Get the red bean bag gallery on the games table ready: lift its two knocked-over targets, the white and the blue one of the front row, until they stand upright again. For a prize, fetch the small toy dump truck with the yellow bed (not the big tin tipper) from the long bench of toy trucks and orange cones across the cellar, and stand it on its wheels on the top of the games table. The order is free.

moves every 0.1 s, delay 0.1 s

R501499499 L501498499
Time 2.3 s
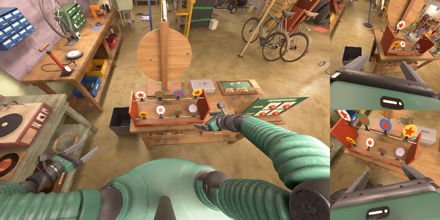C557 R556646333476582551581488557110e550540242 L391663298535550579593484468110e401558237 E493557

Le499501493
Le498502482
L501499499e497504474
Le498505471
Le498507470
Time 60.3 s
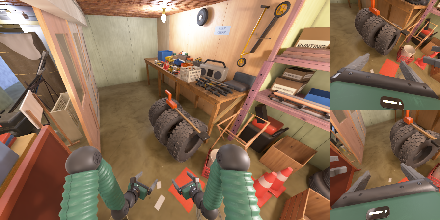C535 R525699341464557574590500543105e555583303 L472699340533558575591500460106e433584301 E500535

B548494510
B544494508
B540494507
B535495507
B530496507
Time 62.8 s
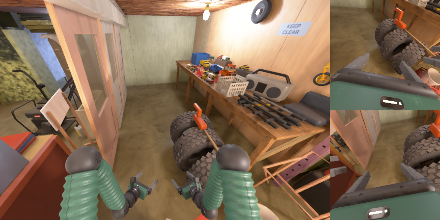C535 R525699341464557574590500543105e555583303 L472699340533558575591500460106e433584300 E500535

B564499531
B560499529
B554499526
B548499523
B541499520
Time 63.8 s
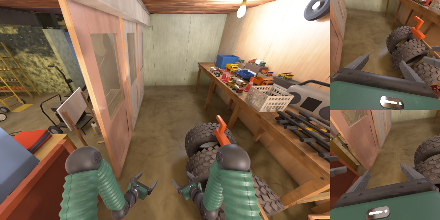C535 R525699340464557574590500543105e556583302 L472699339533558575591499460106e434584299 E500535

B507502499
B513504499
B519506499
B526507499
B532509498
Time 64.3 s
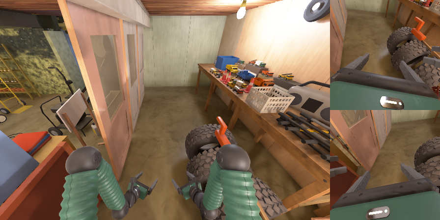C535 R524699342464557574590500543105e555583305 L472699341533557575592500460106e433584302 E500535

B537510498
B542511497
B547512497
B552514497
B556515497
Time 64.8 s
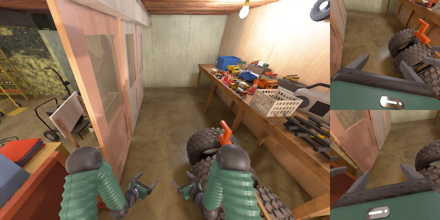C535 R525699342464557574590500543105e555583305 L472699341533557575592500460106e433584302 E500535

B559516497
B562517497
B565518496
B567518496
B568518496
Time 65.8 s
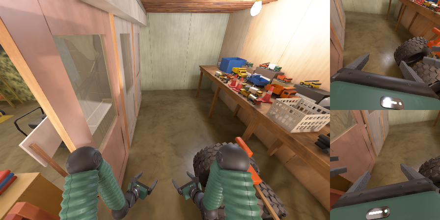C535 R525699341464557574590500543105e555583303 L472699340533558575592499460106e434584301 E500535

B566518497
B564517496
B562516496
B558516497
B554515497
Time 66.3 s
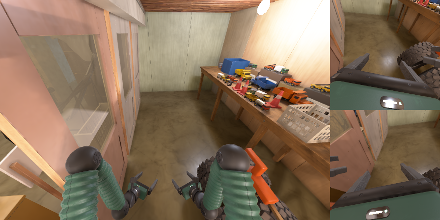C535 R525699341464557574590500543105e556583303 L472699340533558575591499460106e434584300 E500535

B550513497
B546512497
B540511498
B535510498
B530508498
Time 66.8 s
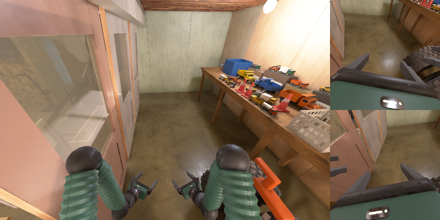C535 R525699340464557574590500543105e556583303 L473699339533558575591499460106e434584300 E500535

B524506499
B518505499
B512503499
hold
B503501500
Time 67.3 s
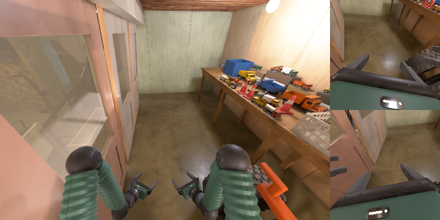C535 R525699340465557574590500543105e556583302 L473699339533558575591499460106e434584300 E500535

B507502498
B514503495
B521504493
B529505491
B535507489
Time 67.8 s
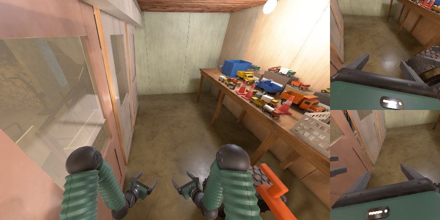C535 R525699342464557574590500543105e555583305 L472699341533557575592500460106e433584302 E500535

B541508487
B546509485
B551509483
B556510482
B560511481
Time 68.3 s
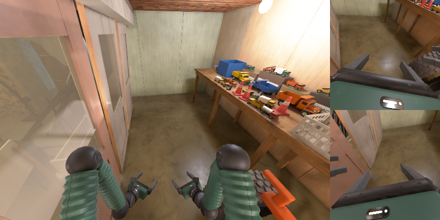C535 R525699342464557574590500543105e555583305 L472699341533557575592500460106e434584302 E500535

B563511480
B566512479
B569512478
B570513477
B570513477
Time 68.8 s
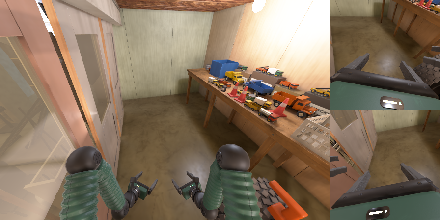C535 R525699341464557574590500543105e556583304 L472699340533557575592499460106e434584301 E500535

B570513478
B570512478
B569512478
B566512478
B563511479
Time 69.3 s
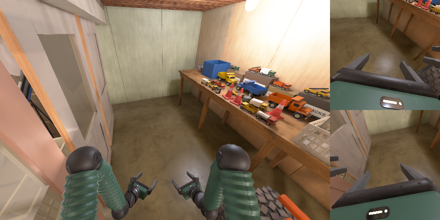C535 R525699341464557574590500543105e556583303 L473699340533558575592499460106e434584300 E500535

B560511481
B556510482
B552510483
B547509485
B541508487
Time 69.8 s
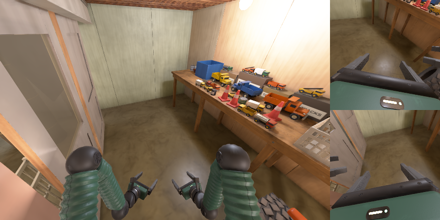C535 R525699340464557574590500543105e556583301 L472699340533558575592499460106e434584297 E500535

B535506489
B529505491
B522504493
B515503495
B508502497
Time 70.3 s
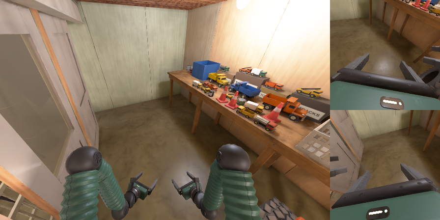C535 R525699340464557574590500543105e556583302 L472699339533558575591499460106e434584300 E500535

B504501498
B507501495
B515501488
B524501481
B532502475
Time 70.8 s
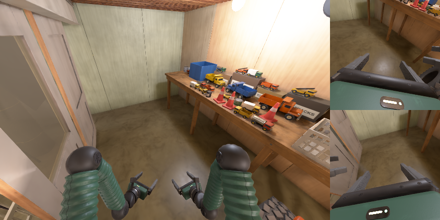C535 R525698342464556574590500543105e556583306 L472698341533557575592500460106e434584304 E500535

B540502469
B547503463
B553503458
B558503454
B563502451
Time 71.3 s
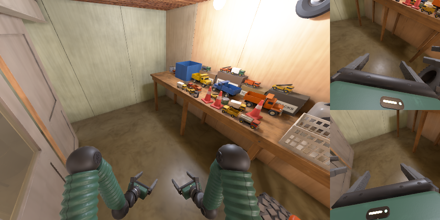C535 R525699341464557574590500543105e555583302 L473699341533557575592499460106e433584297 E500535

B566502448
B569502446
B570502445
B570503445
B568503446
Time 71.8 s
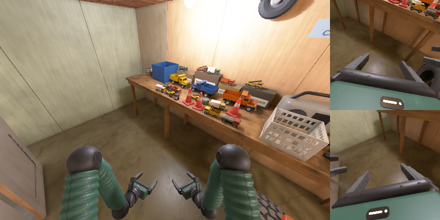C535 R525699341464557574590500543105e556583303 L473699340533558575591499460106e435584301 E500535

B566502448
B563502451
B559503454
B553503458
B547502463
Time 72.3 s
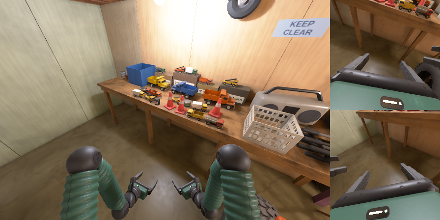C535 R525699340464557574590500543105e556583302 L473699339533558575592499460106e434584300 E500535

B540502468
B533502474
B525502480
B517501487
B508500494
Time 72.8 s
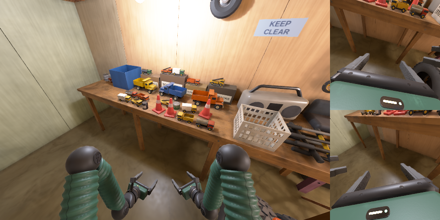C535 R525699340464557574590500543105e555583302 L472699339533558575592499460106e434584299 E500535

hold
hold
hold
hold
hold
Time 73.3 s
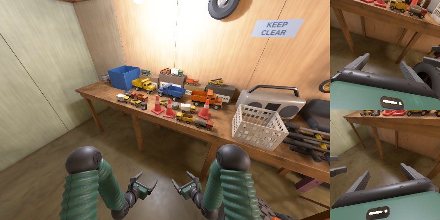C535 R525699341464557574590500543105e555583304 L472699340533557575592500460106e433584302 E500535

hold
hold
hold
R499495504500496500505e509493495
R498490510499492499500e518486488
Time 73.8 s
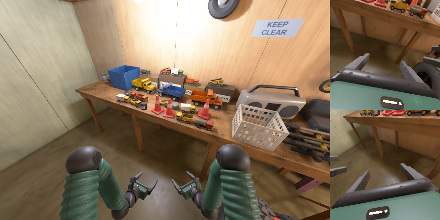C535 R525699341464557574590500544105e555583304 L472699340533557575592500460106e434584301 E500535

R497485515498488499500e524479481
R496480516498485498500e525477477
R496478516498482498500e532481475
R496479516497482498500e551492473
R497482515497483497500e569509473
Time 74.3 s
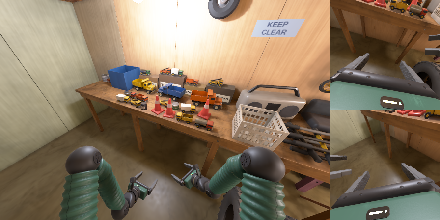C535 R522690350447561559574499567110e574573292 L472699340533557575591499460106e434584301 E500535

R497483514498484498500e583530472
R496483513499485499500e591560471
R500481517500488499500e585584471
R504480518501490499500e559586479
R501481515500490499500e530567492
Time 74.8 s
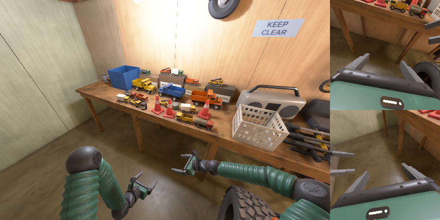C535 R521682359438565543556498583110e612602278 L472699340533558575591500460106e433584301 E500535

R496481514498486498500e508549507
R494480516497483498500
R494481516497483498500
R495483514498485498500
R496486510499489498500
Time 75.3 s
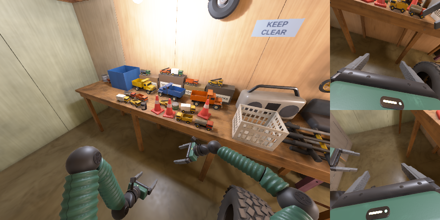C535 R520672367431569523531500595110e610619286 L472699340533558575592500460106e433584301 E500535

R497489506500492499500
R498493502
R499496500500499500500
hold
hold
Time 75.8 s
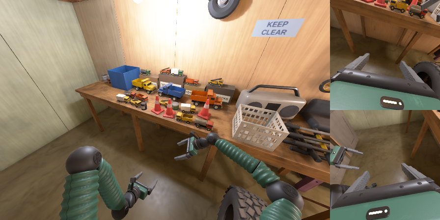C535 R520670370430569517524500597110e607619290 L472699340533558575592500460106e433584301 E500535

hold
hold
R499499498
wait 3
B502500500
B508498499
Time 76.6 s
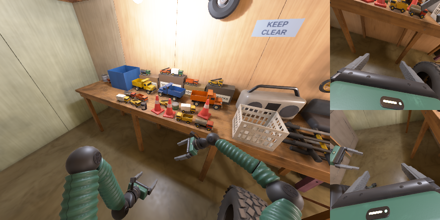C535 R520670370430569517524500597110e607619290 L472699340533557575592500460106e433584301 E500535

B517496497
B526495496
B533494495
B540492494
B547490493
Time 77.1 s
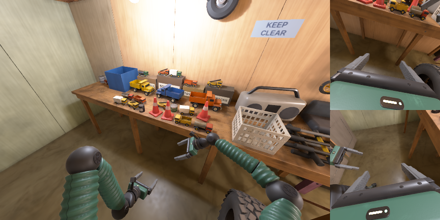C535 R520670370430569517524500597110e607619291 L472699341533557575592499460106e434584302 E500535

B554489492
B558488492
B562487491
R500499500 B565487490
B567486490
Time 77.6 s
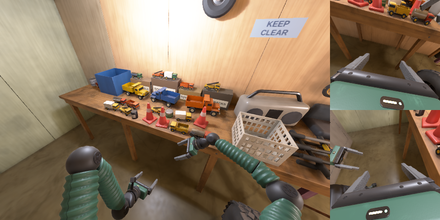C535 R520670370430569517524500597110e607619290 L472699340533557575592500460106e434584301 E500535

B568486490
B568486490
B567487490
B564487491
B561487491
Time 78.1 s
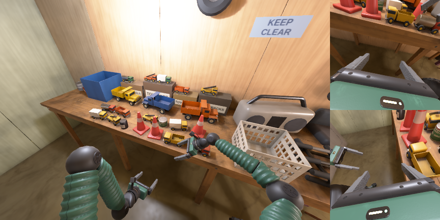C535 R519670369430569517524500597110e606619286 L472699340533558575592500460106e432584297 E500535

B557488492
B552489492
B545491493
B539492494
B532494496
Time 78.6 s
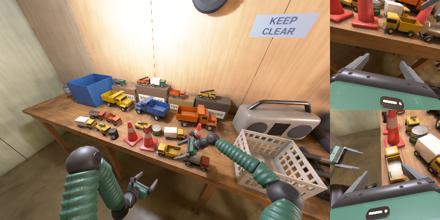C535 R519670369430569517524501597110e606619288 L472699339533558575592500460106e433584300 E500535

B523495497
B515497498
hold
hold
hold
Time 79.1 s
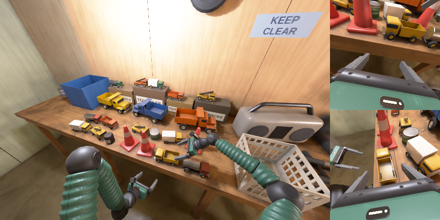C535 R519670369430569517524501597110e606618288 L472699339533558575592500460106e432584299 E500535

hold
hold
hold
R495506503
R488512504
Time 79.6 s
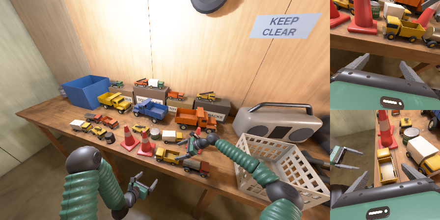C535 R519671370430569517524500597110e606619290 L472699340533558575592500460106e433584301 E500535

R480519505
R475524506
R473526507e483514517
R474524506e483515515
R478519504e486512511
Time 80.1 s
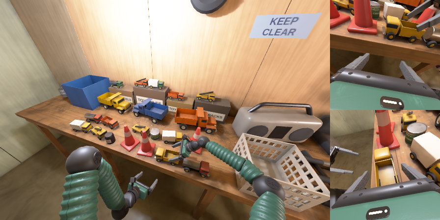C535 R508682373430569517524501597110e600624296 L472699340533558575592500460106e433584301 E500535

R483515503
R486511502
R490509501
R494504500
hold
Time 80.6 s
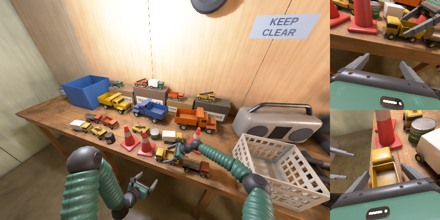C535 R501690375430569517524501597110e594629301 L472699340533557575592500460106e433585301 E500535

hold
R500498498500500500492
hold
hold
R500499499500500500492
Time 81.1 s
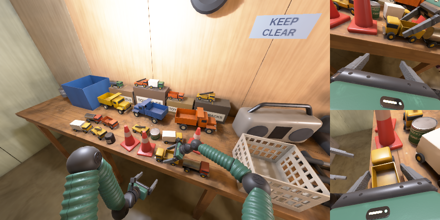C535 R500690375430569517524501597102e594629301 L472699340533557575592500460106e433585301 E500535

hold
R499498499501500500492
hold
R500498499500500500492
hold
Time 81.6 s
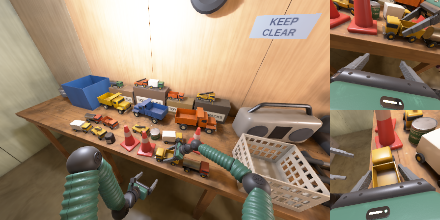C535 R500690375430569517524500597088e594629301 L472699340533558575592500460106e433585301 E500535

hold
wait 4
R499497499
hold
R500497499
hold
